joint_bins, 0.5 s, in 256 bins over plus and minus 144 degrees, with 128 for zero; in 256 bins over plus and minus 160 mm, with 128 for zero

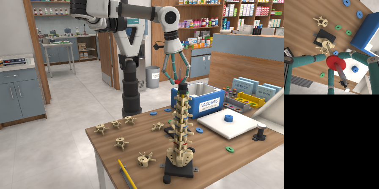R joints 105 37 -105 102 105 -71 -24, 597 -86 289, 0 21 -98, 9 97 21, 36, tips 0 -23 198, 23 11 199, -23 11 199. Torso joints 408. Base. Camera 1234 -706 566, -78 51 -36, 56 83 -3

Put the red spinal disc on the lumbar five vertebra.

120 128 125 126 123 137 126 31 128 128 128 128 128 128 128 128 128 128 128 128 128
